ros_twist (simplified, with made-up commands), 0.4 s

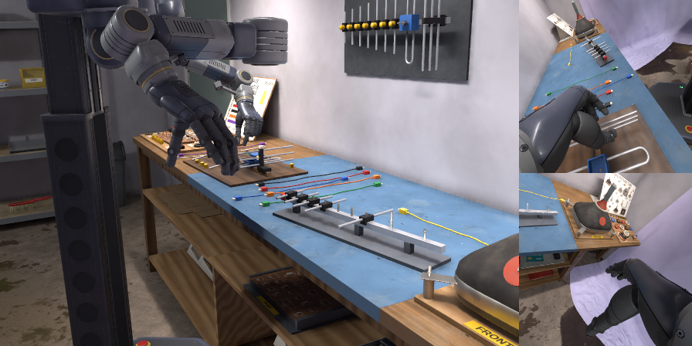R 291 -459 264, 0 0 -100, 94 -34 0, 96, tips 15 -12 123, 21 106 124, 4 106 125, -13 107 122, -28 104 102. L 244 435 130, -22 -21 -95, -59 81 -4, 16, tips 15 -25 125, 16 -69 126, 6 -43 74, -10 -41 66, -21 -39 59. Base. Camera 464 -1270 452, -9 97 -24, 100 9 -4

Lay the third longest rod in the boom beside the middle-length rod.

right_twist: {linear: {x: 0.000, y: 0.001, z: 0.000}, angular: {x: 0.00, y: 0.00, z: 0.00}}
right_gripper: {position: 0.096}
right_thumb: {thumb_x: 0.000, thumb_y: 0.000, thumb_z: 0.000}
right_index: {index_x: 0.000, index_y: 0.000, index_z: 0.000}
right_middle: {middle_x: 0.000, middle_y: 0.000, middle_z: 0.000}
right_ring: {ring_x: 0.000, ring_y: 0.000, ring_z: 0.000}
right_little: {little_x: 0.000, little_y: 0.000, little_z: 0.000}
left_twist: {linear: {x: -0.103, y: 0.209, z: -0.003}, angular: {x: -0.03, y: 0.05, z: -0.05}}
left_gripper: {position: 0.017}
left_thumb: {thumb_x: 0.000, thumb_y: 0.000, thumb_z: 0.000}
left_index: {index_x: 0.000, index_y: 0.000, index_z: 0.000}
left_middle: {middle_x: 0.000, middle_y: 0.000, middle_z: 0.000}
left_ring: {ring_x: 0.000, ring_y: 0.000, ring_z: 0.000}
left_little: {little_x: 0.000, little_y: 0.000, little_z: 0.000}
cmd_vel: {linear: {x: 0.000, y: 0.000}, angular: {z: 0.000}}
